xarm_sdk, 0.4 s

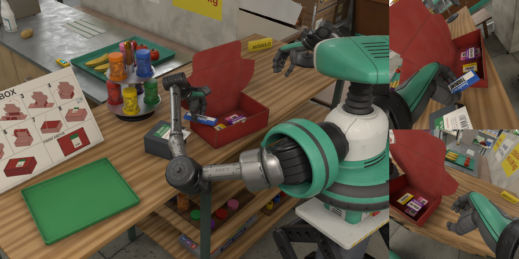R 529 -231 1085, -6 34 -94, 98 17 0, 33, tips 15 23 124, 21 71 126, 4 71 125, -12 71 122, -27 73 109. L 548 151 1008, -5 -6 -100, -49 87 -3, 32, tips 15 -24 124, 21 -71 125, 4 -71 125, -12 -69 122, -27 -69 110. Base. Camera -465 850 1820, 68 -46 -58, -56 -83 -1
right.set_servo_cartesian([529.5, -230.6, 1085.0, 180.0, -20.2, 100.0])
right.set_gripper_position(294)
right.move_thumb(14.8, 22.8, 124.3)
right.move_index(21.1, 71.0, 125.9)
right.move_middle(3.8, 71.0, 125.3)
right.move_ring(-12.1, 71.3, 121.7)
right.move_little(-27.3, 73.4, 108.8)
left.set_servo_cartesian([548.4, 151.5, 1008.4, -178.3, -4.5, -150.5])
left.set_gripper_position(280)
left.move_thumb(15.3, -24.2, 124.0)
left.move_index(20.6, -70.9, 125.2)
left.move_middle(4.0, -70.8, 124.9)
left.move_ring(-12.3, -68.9, 121.6)
left.move_little(-27.2, -68.7, 109.6)
base.move(0.0, 0.0, 0.0)

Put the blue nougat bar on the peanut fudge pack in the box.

right.set_servo_cartesian([527.2, -222.5, 1105.1, 177.9, -18.7, 100.2])
right.set_gripper_position(278)
right.move_thumb(15.2, 23.2, 124.1)
right.move_index(21.1, 70.5, 125.4)
right.move_middle(3.8, 70.6, 124.8)
right.move_ring(-12.1, 70.3, 121.7)
right.move_little(-27.3, 72.4, 108.8)
left.set_servo_cartesian([553.3, 88.9, 1005.8, -178.0, -4.4, -167.7])
left.set_gripper_position(148)
left.move_thumb(14.7, -33.2, 122.0)
left.move_index(21.2, -65.3, 124.2)
left.move_middle(4.0, -69.5, 124.0)
left.move_ring(-12.7, -66.7, 121.2)
left.move_little(-27.3, -69.3, 109.5)
base.move(0.0, 0.1, 0.0)
